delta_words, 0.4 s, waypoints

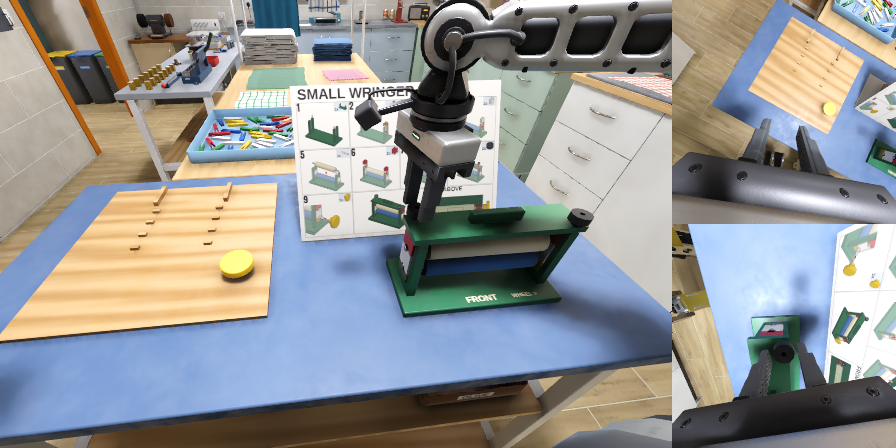R 120 252 345, 0 100 0, -29 0 96, 35. L -329 58 174, -16 91 39, 92 0 39, 35. Base. Head -23 40. Camera 1281, 0 64 77, 100 0 0

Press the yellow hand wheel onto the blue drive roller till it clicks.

R left 37 up 44 away 1 tipnear 8 ccw 2 tipleft 23 open 15 L near 1 B500500500 E501500
